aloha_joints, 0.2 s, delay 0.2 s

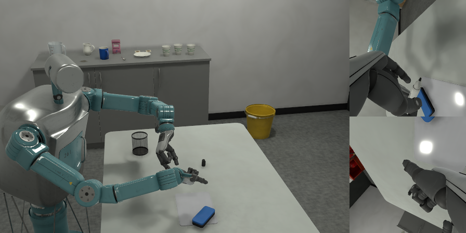R joints 72 6 -31 55 -91 63 -59, 715 34 904, 27 92 29, 3 30 -95, 0, tips 65 95 79, 23 46 58, 5 46 57. L joints 93 27 -68 92 -95 58 123, 617 9 896, 54 -13 -83, 26 97 1, 21, tips 15 -23 124, 15 -74 125, 7 -44 69. Torso joints 155. Camera 1001 -1319 1724, -25 88 -40, 96 27 -1
[1.629, 0.472, -1.195, 1.599, -1.658, 1.019, 2.154, 0.22, 0.015, -0.023, 0.124, 0.015, -0.074, 0.125, 0.007, -0.044, 0.069, 1.265, 0.113, -0.542, 0.961, -1.593, 1.106, -1.022, 0.00, 0.065, 0.095, 0.079, 0.023, 0.046, 0.058, 0.005, 0.046, 0.057, 0.155]

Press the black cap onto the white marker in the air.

[1.672, 0.630, -1.125, 1.727, -1.586, 1.098, 2.190, 0.22, 0.015, -0.022, 0.125, 0.015, -0.072, 0.125, 0.007, -0.044, 0.074, 1.266, 0.113, -0.542, 0.958, -1.592, 1.107, -1.023, 0.00, 0.065, 0.096, 0.079, 0.023, 0.047, 0.055, 0.005, 0.048, 0.053, 0.155]
